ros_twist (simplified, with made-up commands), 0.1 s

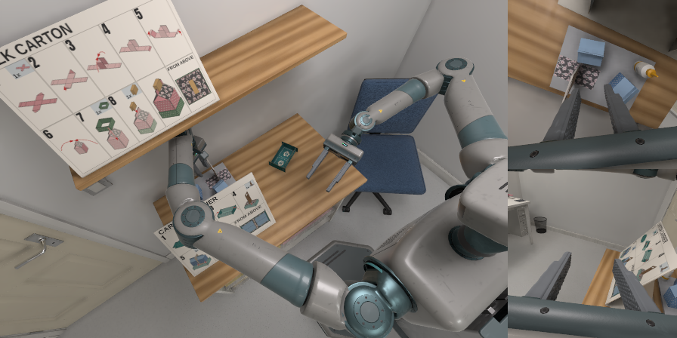R 401 48 309, -25 93 -27, 97 26 0, 70. L 772 357 197, 1 -1 -100, -50 87 -1, 40. Base. Camera 182 366 1100, 44 -18 -88, -56 -82 -11

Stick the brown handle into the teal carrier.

right_twist: {linear: {x: 0.000, y: 0.000, z: 0.000}, angular: {x: 0.00, y: 0.00, z: 0.00}}
right_gripper: {position: 0.070}
left_twist: {linear: {x: 0.039, y: -0.068, z: 0.016}, angular: {x: 0.05, y: -0.02, z: -0.72}}
left_gripper: {position: 0.040}
cmd_vel: {linear: {x: 0.000, y: 0.000}, angular: {z: 0.00}}
